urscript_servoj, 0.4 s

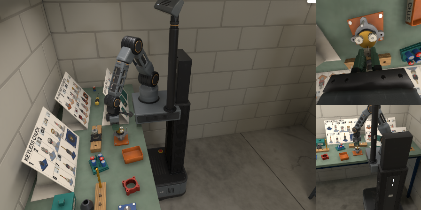R joints -47 25 124 0 32 46, 310 272 109, 0 0 -100, -1 100 0, 16. Torso joints 583. Base. Camera 253 1312 915, -16 -83 -54, -98 19 1
servoj([-0.8255, 0.4334, 2.1619, 0.0050, 0.5507, 0.8114])
rq_move(212)
set_torso([0.583])
set_base([0.000, 0.000, 0.0000])

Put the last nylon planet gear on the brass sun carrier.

servoj([-0.8252, 0.4621, 2.1609, 0.0052, 0.5222, 0.8108])
rq_move(255)
set_base([0.000, 0.000, -0.0002])
